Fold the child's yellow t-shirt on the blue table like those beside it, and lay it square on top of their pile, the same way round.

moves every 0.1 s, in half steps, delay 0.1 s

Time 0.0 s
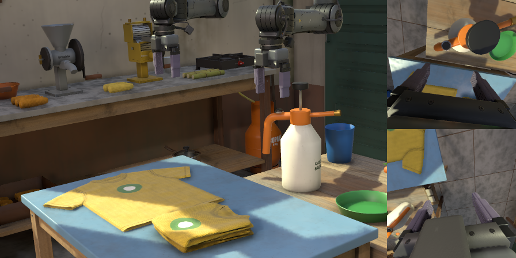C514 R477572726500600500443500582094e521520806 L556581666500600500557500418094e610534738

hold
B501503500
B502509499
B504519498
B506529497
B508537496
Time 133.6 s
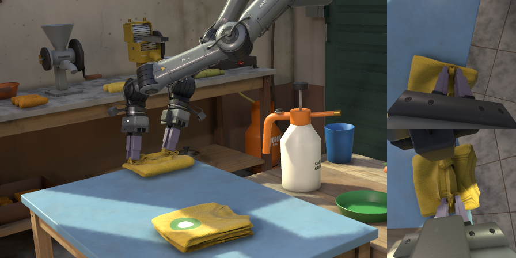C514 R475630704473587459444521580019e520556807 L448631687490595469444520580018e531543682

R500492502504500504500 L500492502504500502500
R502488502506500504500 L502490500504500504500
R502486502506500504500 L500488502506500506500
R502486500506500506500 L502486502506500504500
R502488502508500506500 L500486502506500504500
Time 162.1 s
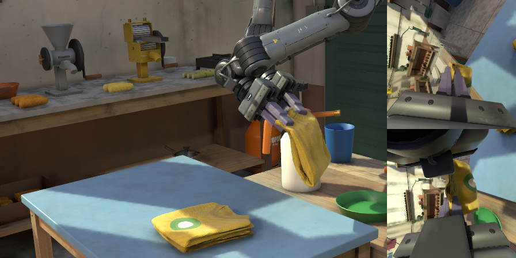C514 R565583601537543418452585523008e555548732 L553583575553549430452585523009e601521622

hold
hold
hold
hold
hold
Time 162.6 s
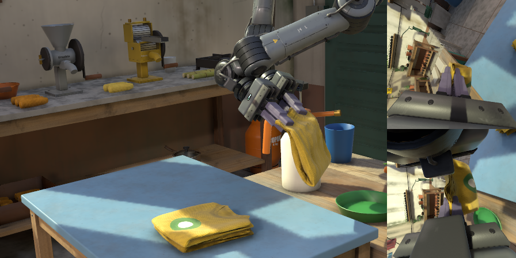C514 R565583601537543418452585523008e555548732 L553583575553549430452585522009e602521622

hold
hold
hold
hold
hold
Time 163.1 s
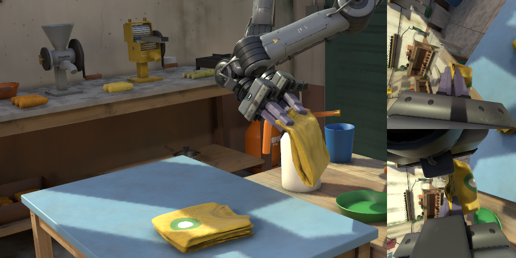C514 R565583601537543418452585523008e555548732 L553583575553549430452585522009e602521622

hold
hold
hold
hold
hold
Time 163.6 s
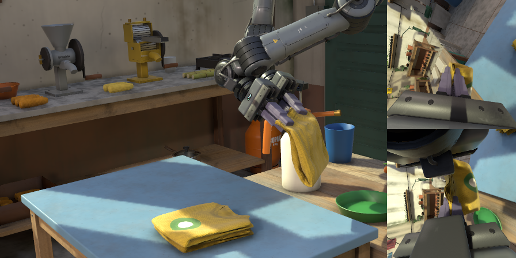C514 R565583601537543418452585523008e555548732 L553583575553549430452585522009e602521622

hold
hold
hold
hold
hold
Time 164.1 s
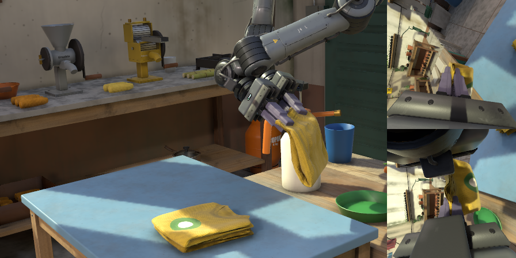C514 R565583601537543418452585523008e555548732 L553583575553549430452585522009e602521622

hold
hold
hold
hold
hold
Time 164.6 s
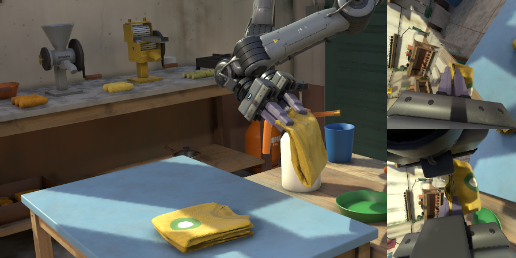C514 R565583601537543418452585523008e555548732 L553583575553549430452585522009e602521622

hold
hold
R494498496500496504500 L498498496500496504500
R488498493502494506500 L493498490502494506500
R481496491504492508500 L489496487502492508500
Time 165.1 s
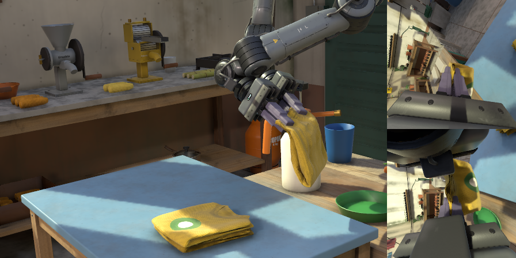C514 R565583601538544418451584522008e555547731 L553583575553549431451584522009e601521622

R481496491504490508500 L489496489503490510500
R481496491503488510500 L489496489505490510500
R479494489503488512500 L487494485505490510500
R475492489505488512500 L487494485503488512500
R473494490505488512500 L485494485503488514500
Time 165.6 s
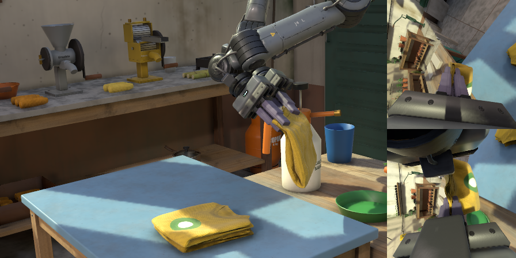C514 R560581598541550424442579520008e547544725 L550582571555556438442579520009e598517621

R471494488503488514500 L485494485503488514500
R471492486503488516500 L485492483503488516500
R469492486505486516500 L483492483503486518500
R469492486505486516500 L483492481503486516500
R467490484503486518500 L479490483503486518500
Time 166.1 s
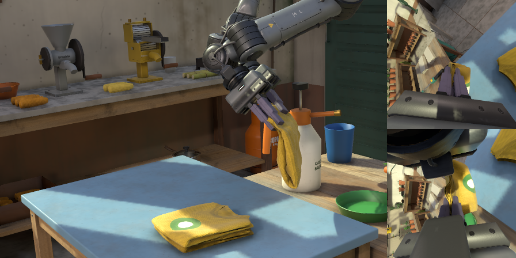C514 R552580595542558431430570516008e538537716 L546580567553566447430569515009e594511619

R465490484503484520500 L479492483503486520500
R465490484501484520500 L479492481501486520500
R463490482501486520500 L477490481501484520500
R461490482501486522500 L475488483501484522500
R459488480501484522500 L473488482501484522500
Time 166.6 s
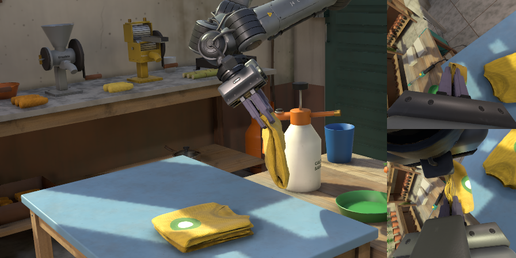C514 R541577590540568439416554505008e529524704 L540577562547577457416554505009e590504618

R459488482499484522500 L473488480499484524500
R457486482499484524500 L471486482497484524500
R457488482500484526500 L473488484497484524500
R453486481498484526500 L469486484497484524500
R451486483496484526500 L469486482498484526500
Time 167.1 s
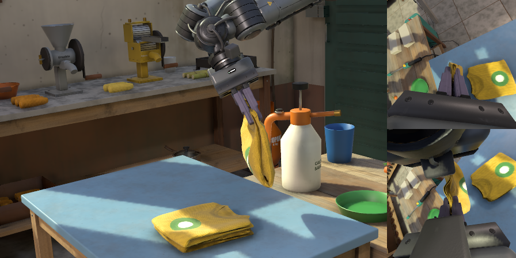C514 R531574586534576444407536493008e525513696 L533574557536585462407536492009e589500617

R453486483496484526500 L467486484496484526500
R455486481496484526500 L469488484494484526500
R455484481496486526500 L467484484494486526500
R453484481494488526500 L469486484494488526500
R455486481492488527500 L467488486492488527500
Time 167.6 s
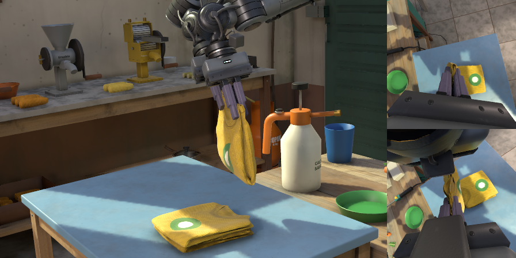C514 R517570581523580445403512477008e524500689 L524570553520591463403512477009e590499615

R457488482492488527500 L469488486492488527500
R459488482492488527500 L469488486492488527500
R461490482492490527500 L469488486490490527500
R463488480490490527500 L469488486490490527500
R463488482490490527500 L473490486490490527500
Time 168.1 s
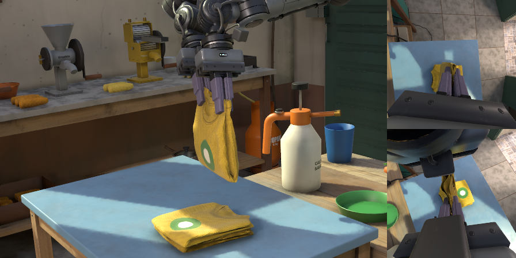C514 R506566576509580441407486467008e524495686 L515566549502590457407486467009e594504613

R463488482489490525500 L473488486490490527500
R465490484489492525500 L473490488489492525500
R465492484487492525500 L471490488487492525500
R467492486487494523500 L473490490487492523500
R471490486489494521500 L477492489489494523500
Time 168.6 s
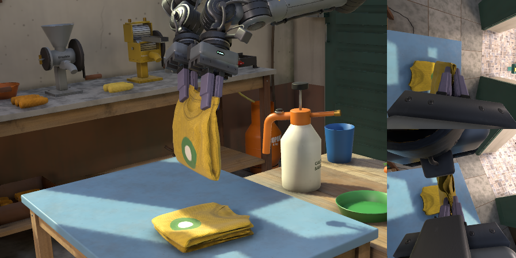C514 R495563571495573432418458461008e521496689 L507563545483583447418458461009e598509613

R471492486489494521500 L477492489489494523500
R473490486489494521500 L477492489489494521500
R475492489489496521500 L477492491489496519500
R477492489489496519500 L481492491489496517500
R479494489491496517500 L483494491491496517500
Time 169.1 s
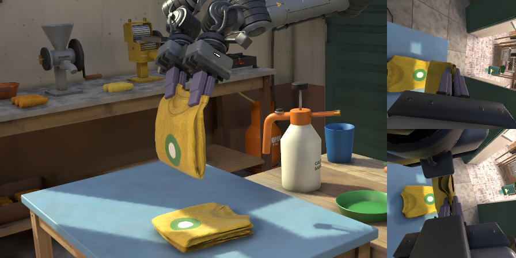C514 R488561568486566426428442462008e520498690 L501561543472574439428442462009e599510613

R481494491491496515500 L486494493493496514500
R488496495 L492496496494498508500
hold
hold
hold
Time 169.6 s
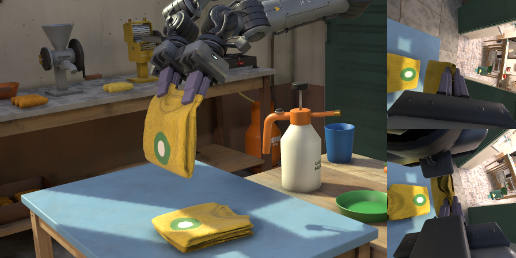C514 R484560567482560422435433464008e521499690 L498560542467567434435433464009e599511614

hold
hold
hold
hold
hold
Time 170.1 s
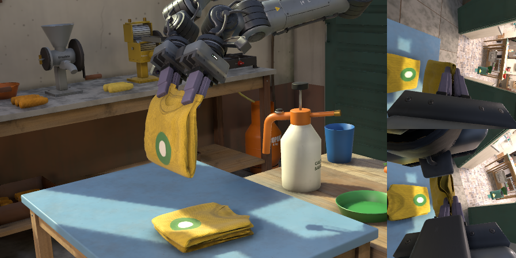C514 R484560566482560422435433464008e521499690 L499560541467568434435433464009e599511614

hold
hold
hold
hold
hold
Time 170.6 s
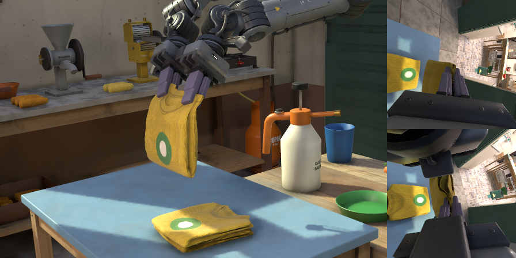C514 R484560566482560422435433464008e521499690 L499560541467568434435433464009e599511614

hold
hold
hold
hold
hold
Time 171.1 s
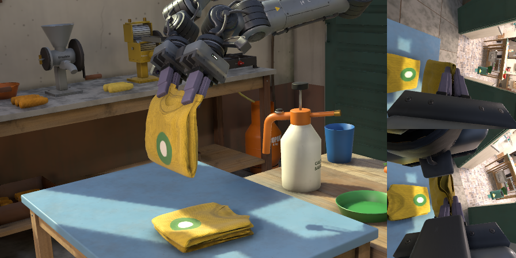C514 R484560566482560422435433464008e521499690 L499560541467568434435433464009e599511614

hold
hold
hold
R500502500
R500510500e498508500 L500510500e496512506
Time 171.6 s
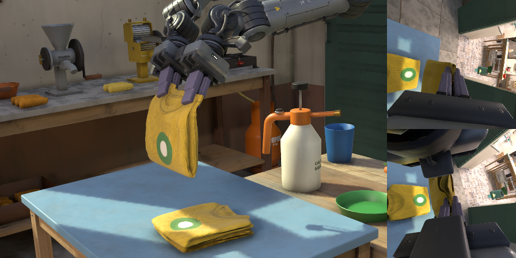C514 R484560566482560422435433464008e521499690 L499560541467568434435433464009e599511614

R500524500e498522500 L500524500e496528506
R500538500e500536498 L500540502e498538502
R500548500e508542496 L500548500e498540500
R500546498e508540496 L500546498e498538502
R500542500e504538498 L498540500e498538500
